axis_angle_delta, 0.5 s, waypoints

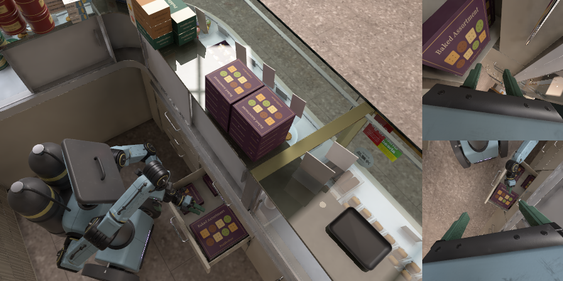R 353 50 803, 0 0 -100, 0 100 0, 110. L 469 177 258, 90 -13 -43, 44 13 89, 48. Camera 615 -345 2019, -9 49 -87, 98 22 2

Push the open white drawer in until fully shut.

right position: 0.0 0.0 0.0
left position: -10.2 -8.2 -2.2; rotation: -0.65 0.57 0.50 25.8; gripper: 0.0
